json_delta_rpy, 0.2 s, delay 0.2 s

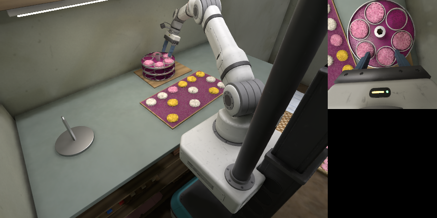R 735 -182 937, 7 41 -91, 99 -16 1, 72. Base. Camera -183 499 1469, 61 -42 -67, -60 -80 -4

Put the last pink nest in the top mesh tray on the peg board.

{"arm": {"position": {"x": -40.5, "y": 23.4, "z": -0.3}, "rotation": {"roll": 0.2, "pitch": -0.2, "yaw": -3.0}}}
